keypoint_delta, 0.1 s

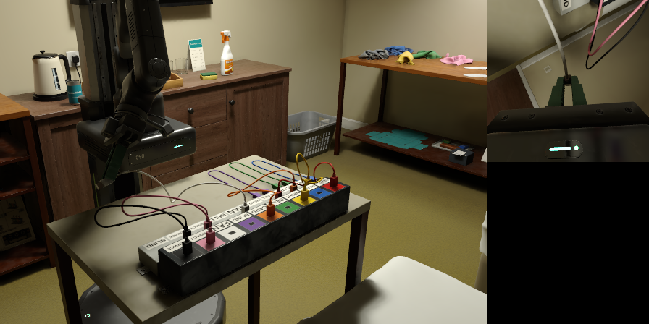R -280 385 874, -23 70 -68, 56 -47 -68, 12. Base. Camera 566, 0 38 93, 100 0 0

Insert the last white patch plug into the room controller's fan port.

R514484488569510497553517514
